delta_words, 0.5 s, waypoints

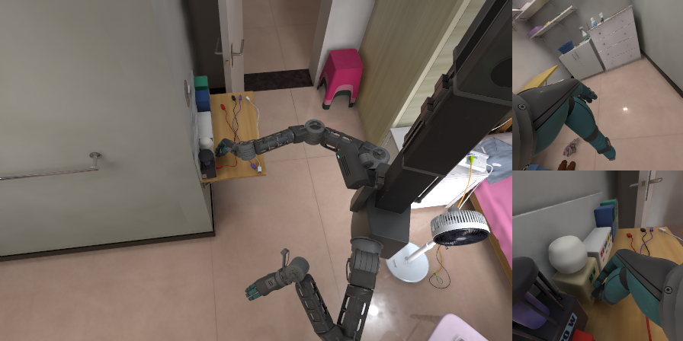R -178 1502 964, -66 74 -13, -16 3 99, 0, tips -1 41 121, 16 56 125, 6 45 63, -10 43 56. L 39 1458 298, -16 99 6, 89 12 44, 96, tips 15 12 123, 21 -106 124, 4 -106 125, -13 -107 122. Base. Camera 2357, 1 87 50, 100 -1 0

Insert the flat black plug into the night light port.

R right 14 up 15 away 2 tipaway 0 open 12t516486503i499511500m500499507r500497509 L left 2 up 1 tipaway 0 B500500500
